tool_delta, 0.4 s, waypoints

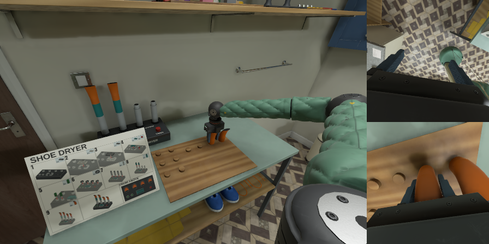R 182 617 761, 0 100 0, 91 0 40, 49. L -836 129 -108, 0 100 0, 81 0 58, 110. Base. Head -35 33. Camera 669, 0 54 84, 100 0 0

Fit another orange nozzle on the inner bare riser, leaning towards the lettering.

R510489450500500500498 L500500500 B500500500 E500500
